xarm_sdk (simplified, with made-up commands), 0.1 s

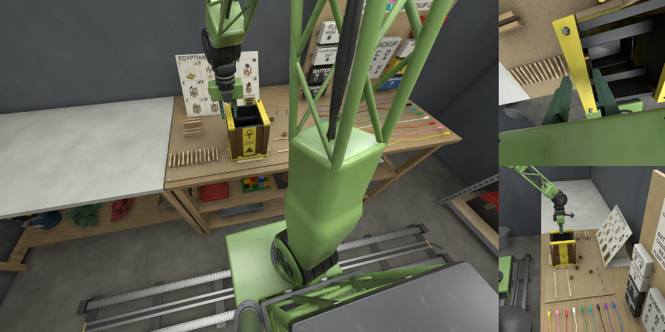R 563 118 181, 0 0 -100, -6 -100 0, 36. Camera 11 176 599, 57 -15 -81, -25 -97 0
arm.set_servo_cartesian([563.5, 117.6, 180.8, -179.8, 0.0, -3.4])
arm.set_gripper_position(293)

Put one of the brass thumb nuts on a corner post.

arm.set_servo_cartesian([563.4, 117.6, 187.8, -179.8, 0.0, -3.4])
